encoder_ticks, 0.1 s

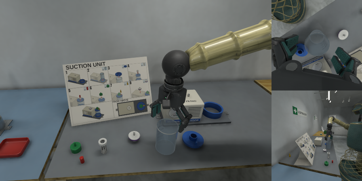R joints 119 -1 75 102 117 71 -47, 523 286 151, 0 0 -100, 63 78 0, 108. Torso joints 480. Base. Camera 30 380 597, 84 5 -54, 5 -100 -1
3405,2035,2904,3206,3383,2852,1517,108,480,0,0,2048

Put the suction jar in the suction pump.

3393,2030,2892,3209,3369,2840,1521,105,480,0,0,2048
